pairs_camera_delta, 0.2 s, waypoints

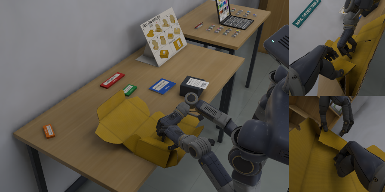R 90 211 1511, -35 90 27, -68 -4 -73, 0, tips 21 44 80, 17 51 125, 6 44 75, -10 40 66, -22 39 60. L 103 201 1404, -42 50 76, 27 86 -43, 47, tips 17 -18 124, 21 -81 125, 4 -81 125, -13 -81 122, -28 -83 109. Base. Camera 1040, 1 -82 -57

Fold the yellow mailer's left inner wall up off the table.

R: position x=+0 y=+7 z=+3 rotation rx=+0.3 ry=+0.3 rz=-0.7 thumb thumb_x=+0 thumb_y=+0 thumb_z=+0 index index_x=-1 index_y=+2 index_z=+0 middle middle_x=+0 middle_y=+0 middle_z=+1 ring ring_x=+0 ring_y=+0 ring_z=+0 little little_x=+0 little_y=+0 little_z=+0 | L: position x=+0 y=-18 z=-17 rotation rx=+5.7 ry=+5.2 rz=+5.0 grip=+17 thumb thumb_x=-3 thumb_y=+18 thumb_z=-1 index index_x=+0 index_y=+0 index_z=+0 ring ring_x=+0 ring_y=-1 ring_z=+0 little little_x=+0 little_y=+0 little_z=+0 | base forward=+0 left=+0 turn_left=+0.0
